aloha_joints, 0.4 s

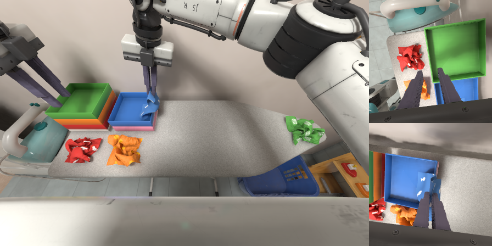R joints 99 -7 -88 56 -78 87 -116, 500 122 1039, 0 18 -98, 0 -98 -18, 6. L joints 113 69 -94 102 -79 105 -56, 419 379 1081, 0 1 -100, 100 0 0, 35. Torso joints 384. Base. Head 0 55. Camera 142 0 1342, 57 0 -82, 0 -100 0
[1.964, 1.207, -1.637, 1.780, -1.371, 1.840, -0.976, 0.27, 1.736, -0.128, -1.533, 0.975, -1.364, 1.517, -2.029, 0.05, 0.384, 0.000, 0.000, 0.000, 0.001, 0.959]

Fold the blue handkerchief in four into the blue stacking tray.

[1.964, 1.207, -1.637, 1.780, -1.370, 1.840, -0.977, 0.27, 1.697, -0.181, -1.531, 0.921, -1.377, 1.457, -2.038, 0.05, 0.384, 0.000, 0.000, 0.000, -0.001, 0.958]
